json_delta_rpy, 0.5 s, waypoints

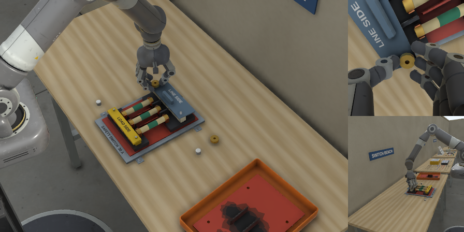R 584 170 953, 0 0 -100, -94 35 0, 25, tips 0 -23 175, 30 17 177, 0 25 178, -30 19 177. Base. Camera 136 -1093 2293, 25 61 -75, 91 -42 -4

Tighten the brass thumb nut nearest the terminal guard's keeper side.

{"arm": {"position": {"x": -1.8, "y": -0.5, "z": 0.3}, "rotation": {"roll": 0.1, "pitch": 0.0, "yaw": -63.1}, "grip": 0.07, "thumb": {"thumb_x": 0.0, "thumb_y": 5.7, "thumb_z": -1.9}, "index": {"index_x": 0.0, "index_y": -0.7, "index_z": 0.2}, "middle": {"middle_x": 0.0, "middle_y": -7.0, "middle_z": -2.3}, "ring": {"ring_x": 0.0, "ring_y": 0.1, "ring_z": 0.5}}}
